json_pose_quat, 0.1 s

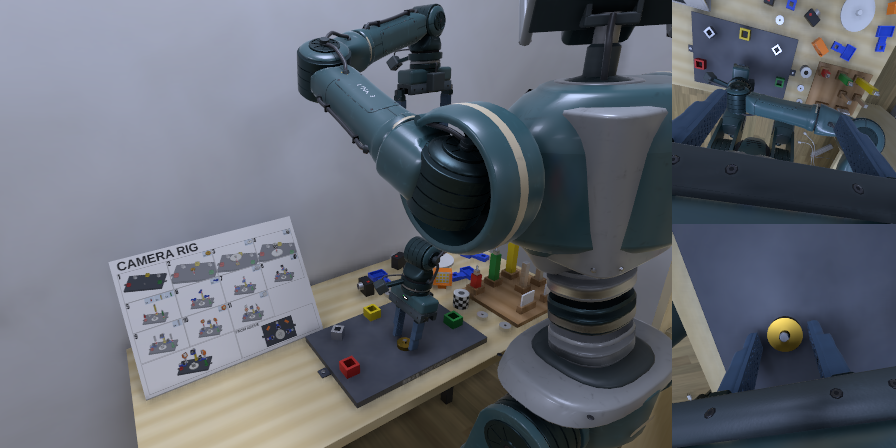R 298 95 40, 0 20 -98, 100 0 0, 48. L 415 -41 484, 0 0 -100, 0 -100 0, 110. Base. Camera -294 572 662, 81 -43 -40, -49 -87 -6
{"right": {"position": [0.298, 0.095, 0.040], "rotation": [0.072, -0.704, -0.702, -0.072], "gripper": 0.048}, "left": {"position": [0.415, -0.041, 0.484], "rotation": [0.000, 1.000, 0.000, 0.000], "gripper": 0.110}, "base": [0.000, 0.000, 0.000]}

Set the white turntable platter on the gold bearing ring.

{"right": {"position": [0.304, 0.089, 0.061], "rotation": [0.072, -0.705, -0.702, -0.071]}}
